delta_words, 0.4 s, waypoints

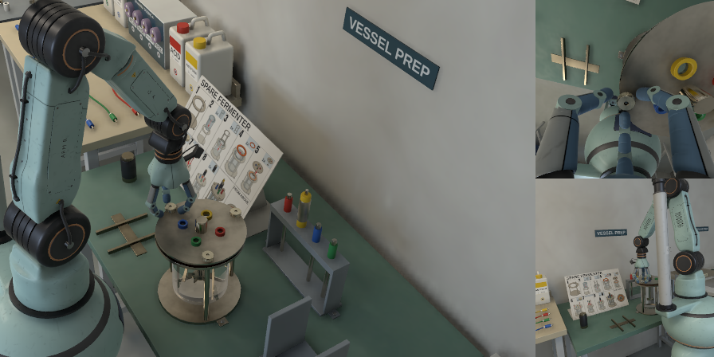R -146 1023 1084, -1 100 0, 32 0 -95, 39, tips 0 -28 147, 24 14 146, -24 14 146. Base. Camera 2036, 5 65 76, 100 -8 0

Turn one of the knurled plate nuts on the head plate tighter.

R right 1 near 3 ccw 35 close 1t500500500i500500500m500500500 B500500500
